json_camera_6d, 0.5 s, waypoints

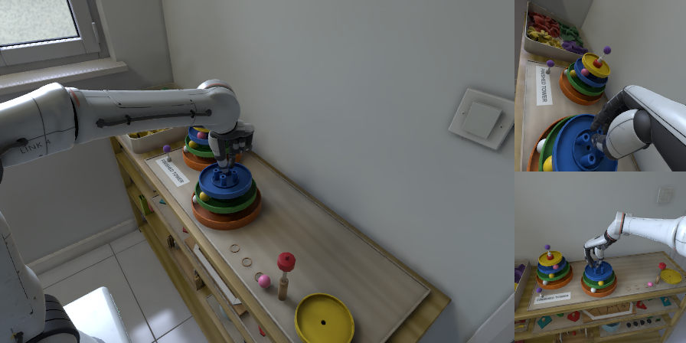R -92 -17 878, -1 78 62, 11 -62 78, 3, tips 21 54 176, 34 76 177, 8 82 177, -14 61 80, -31 60 72. Base. Camera 663, 2 -79 -61
{"arm": {"position": [-0.092, -0.017, 0.878], "rotation": [-0.993, -0.080, 0.082, 0.114, -0.616, 0.779], "gripper": 0.003, "thumb": [0.021, 0.054, 0.176], "index": [0.034, 0.076, 0.177], "middle": [0.008, 0.082, 0.177], "ring": [-0.014, 0.061, 0.080], "little": [-0.031, 0.060, 0.072]}, "base": [0.000, 0.000, 0.000]}

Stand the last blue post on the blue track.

{"arm": {"position": [-0.092, -0.012, 0.881], "rotation": [-0.993, -0.081, 0.081, 0.114, -0.607, 0.786], "gripper": 0.000, "thumb": [0.021, 0.059, 0.174], "index": [0.033, 0.075, 0.177], "middle": [0.008, 0.079, 0.176], "ring": [-0.015, 0.061, 0.079], "little": [-0.030, 0.059, 0.073]}, "base": [0.000, 0.000, 0.000]}
